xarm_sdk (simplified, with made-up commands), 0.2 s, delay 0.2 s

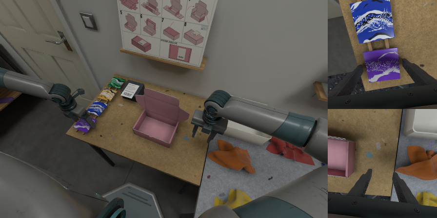R 506 -286 143, 0 0 -100, -6 -100 0, 60. L 418 359 25, 0 -1 -100, -4 -100 1, 116. Base. Camera 163 -218 791, 54 19 -82, 34 -94 1
right.set_servo_cartesian([505.9, -286.4, 143.1, 179.8, 0.1, -3.2])
right.set_gripper_position(401)
left.set_servo_cartesian([418.1, 358.6, 24.7, 179.7, 0.2, -2.5])
left.set_gripper_position(769)
base.move(0.0, 0.0, 0.0)

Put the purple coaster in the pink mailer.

right.set_servo_cartesian([506.0, -286.3, 143.0, 179.8, 0.1, -3.2])
left.set_servo_cartesian([418.5, 357.4, 25.0, 180.0, 0.2, -2.8])
left.set_gripper_position(563)
base.move(-0.1, 0.0, 0.0)
